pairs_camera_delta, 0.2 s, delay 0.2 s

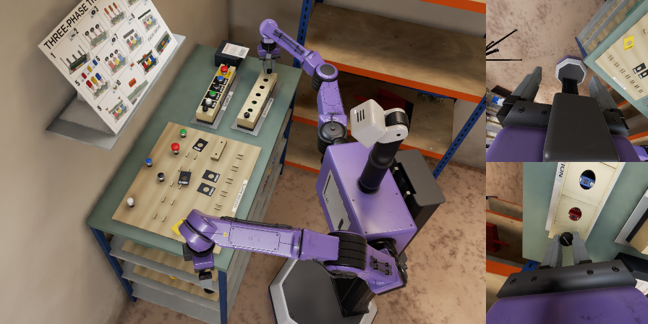R 118 -418 1928, 5 64 76, -99 13 -5, 23. L -104 274 1130, -3 59 81, -18 -80 58, 94. Base. Camera 1397, 3 -59 -81

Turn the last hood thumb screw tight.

R: position x=-3 y=+5 z=-3 rotation rx=-1.9 ry=+32.0 rz=+43.9 grip=-9 | L: position x=-1 y=+2 z=+0 rotation rx=+0.2 ry=+0.0 rz=+0.0 | base forward=+0 left=+0 turn_left=+0.0
